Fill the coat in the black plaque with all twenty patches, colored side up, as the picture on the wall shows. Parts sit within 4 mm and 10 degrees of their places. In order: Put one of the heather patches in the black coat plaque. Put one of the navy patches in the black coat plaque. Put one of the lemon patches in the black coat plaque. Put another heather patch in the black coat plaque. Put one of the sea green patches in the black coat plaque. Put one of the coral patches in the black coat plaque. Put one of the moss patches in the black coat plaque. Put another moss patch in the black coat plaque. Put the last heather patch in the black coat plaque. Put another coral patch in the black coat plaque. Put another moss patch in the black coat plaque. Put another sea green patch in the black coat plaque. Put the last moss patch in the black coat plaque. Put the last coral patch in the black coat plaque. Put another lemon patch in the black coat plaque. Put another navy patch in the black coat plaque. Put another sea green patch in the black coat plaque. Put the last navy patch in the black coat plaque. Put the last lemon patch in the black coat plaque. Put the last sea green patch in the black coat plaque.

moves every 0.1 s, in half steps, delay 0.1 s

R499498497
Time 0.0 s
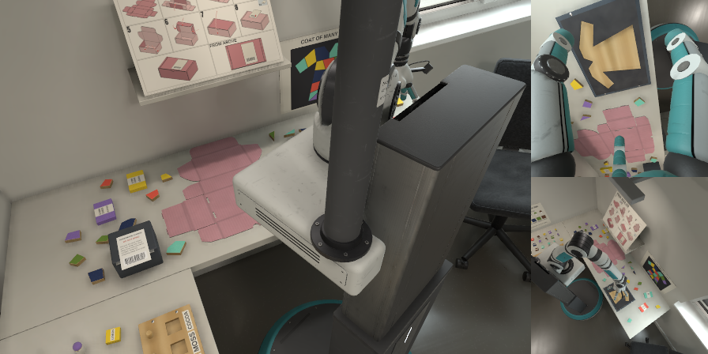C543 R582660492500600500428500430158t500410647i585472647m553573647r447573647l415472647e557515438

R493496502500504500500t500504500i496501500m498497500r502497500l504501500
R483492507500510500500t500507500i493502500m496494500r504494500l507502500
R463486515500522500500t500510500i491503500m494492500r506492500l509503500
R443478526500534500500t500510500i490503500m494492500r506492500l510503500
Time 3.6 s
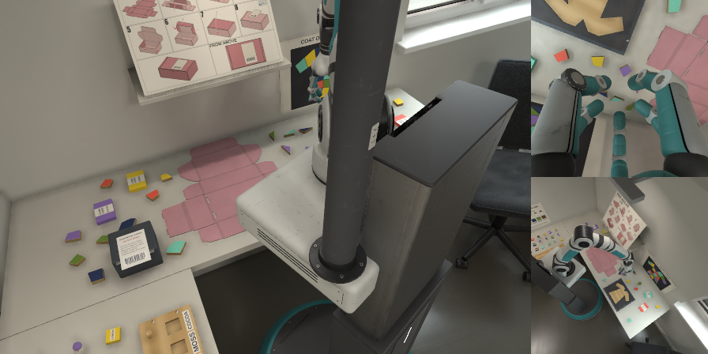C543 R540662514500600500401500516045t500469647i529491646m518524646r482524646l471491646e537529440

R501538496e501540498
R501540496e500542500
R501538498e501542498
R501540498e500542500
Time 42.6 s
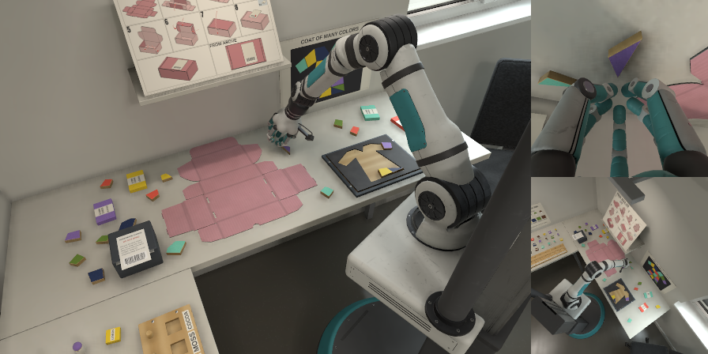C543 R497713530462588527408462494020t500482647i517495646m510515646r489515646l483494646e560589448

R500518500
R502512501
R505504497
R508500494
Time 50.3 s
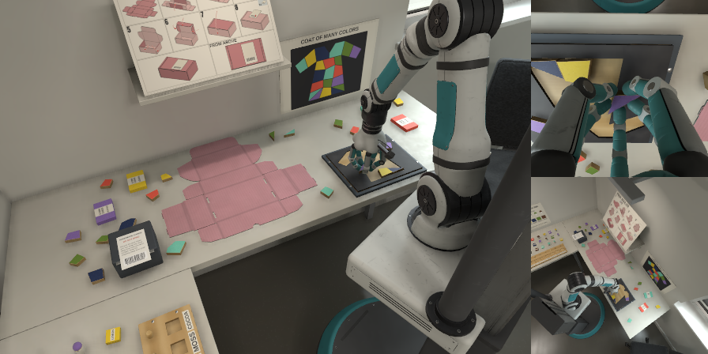C543 R572711484500600500414500551022t500482647i519493647m511516647r489516647l482494647e586567423

R505516497
R502514501
R500508500i498503498m499496498r500496498l503502498
Rt500501500i499501500m500499500r500499500l501501500
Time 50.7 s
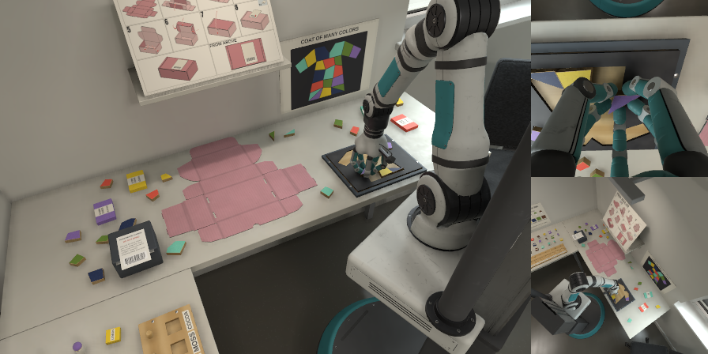C543 R572714484500600500415500552022t500482647i519493647m511516647r489516647l482494647e586568426

R501500498t500499500i501500500m500501500r500501500l499500500
Rr500501500
Rt500499500i501500500m501500500r499501500l499500500
Rt500498500i501499500m501501500l499500500
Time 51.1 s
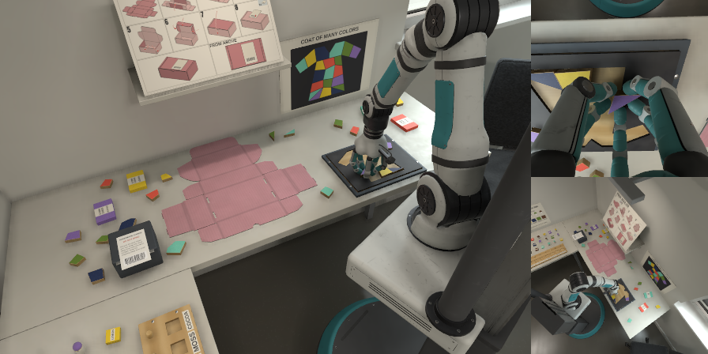C543 R572714484500600500415500552025t500481647i520493647m511517647r489518647l481493647e585569426

Rt500497500i503499500m503502500r498502500l497499500
Rt500495500i505499500m504504500r497503500l495498500
Ri504499500m503503500l495499500
Rt500497500i502500500
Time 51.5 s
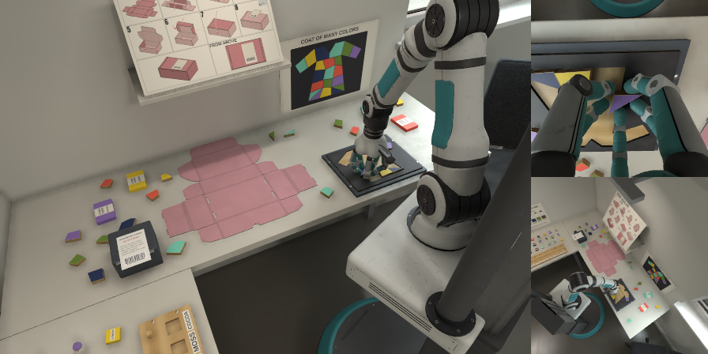C543 R572714484500600500415500552033t500476647i524492647m515520647r486520647l477492647e585569426

hold
hold
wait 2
R500496500496500492500
R497494501488500479500
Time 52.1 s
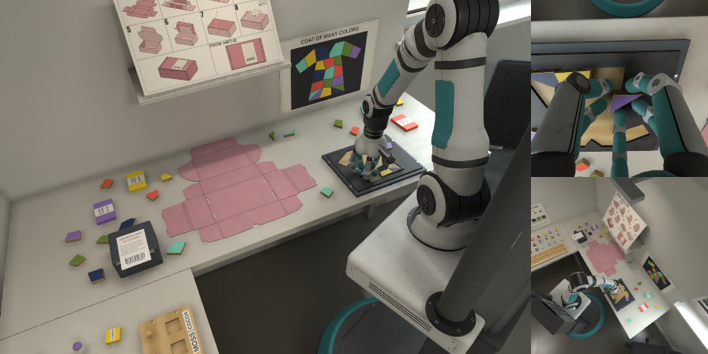C543 R572714483502600499415502552035t500475647i525492647m515521647r485521647l475492647e585569426

R497492503481498468500
R497492503480498466500
R500494500485498474500
R506498496494500487500
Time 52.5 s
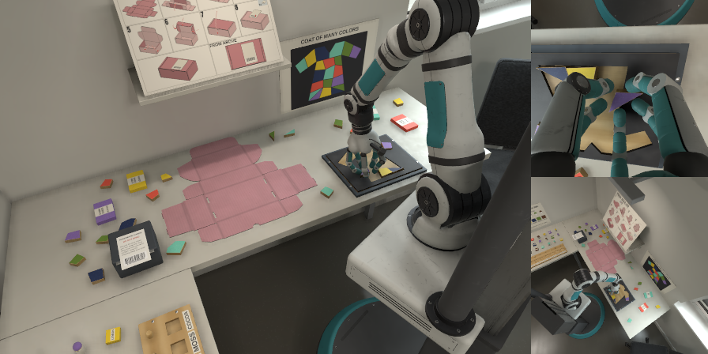C543 R572712484524596486417527549035t500475647i525492647m515521647r485521647l475492647e579572432

R511498493
R513498492
R513500494
R510500495
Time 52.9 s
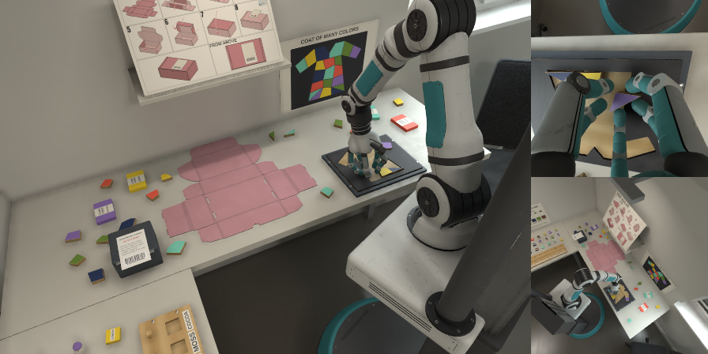C543 R574712482525596486418529549035t500475647i525492647m515521647r485521647l475492647e579572432

R511498493
R511498493
R513498494
R513498494
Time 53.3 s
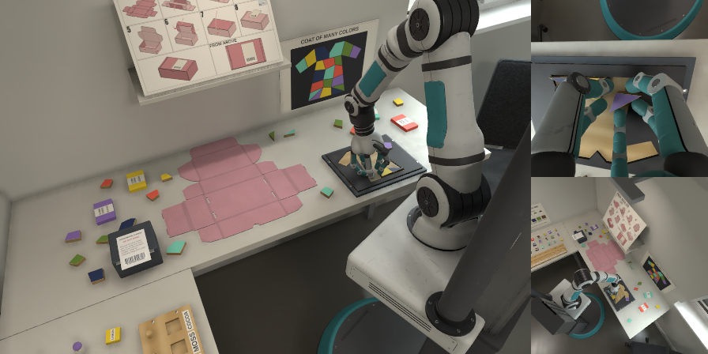C543 R576712481525596486418529549035t500475647i525492647m515521647r485521647l475492647e580572431

R511498493
R508500496
hold
hold
